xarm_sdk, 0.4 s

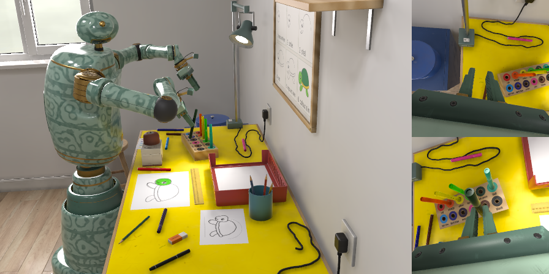R 467 -31 158, 50 18 -85, 12 -98 -13, 11. L 507 299 234, 52 -10 -85, -20 -98 0, 23. Base. Camera 460 -1881 769, 3 94 -35, 100 -5 -4
right.set_servo_cartesian([467.3, -30.6, 158.3, -171.0, -31.0, 2.3])
right.set_gripper_position(87)
left.set_servo_cartesian([507.2, 298.8, 234.0, -179.8, -32.0, -11.6])
left.set_gripper_position(181)
base.move(0.0, 0.0, 0.0)

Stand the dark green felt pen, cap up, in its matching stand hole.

right.set_servo_cartesian([488.9, -19.8, 150.2, -179.8, -33.6, 12.7])
right.set_gripper_position(2)
left.set_servo_cartesian([507.4, 298.9, 233.9, -179.8, -32.0, -11.6])
